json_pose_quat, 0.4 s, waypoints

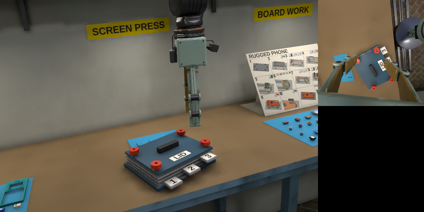R 90 -661 966, 1 -2 -100, 32 95 -1, 110. Base. Camera 442 106 1277, -29 -91 -31, -94 33 -9
{"arm": {"position": [0.090, -0.661, 0.966], "rotation": [0.004, 0.165, 0.986, -0.007], "gripper": 0.110}, "base": [0.000, 0.000, 0.000]}

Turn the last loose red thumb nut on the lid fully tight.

{"arm": {"position": [0.083, -0.601, 0.992], "rotation": [0.000, 0.165, 0.986, 0.000]}}
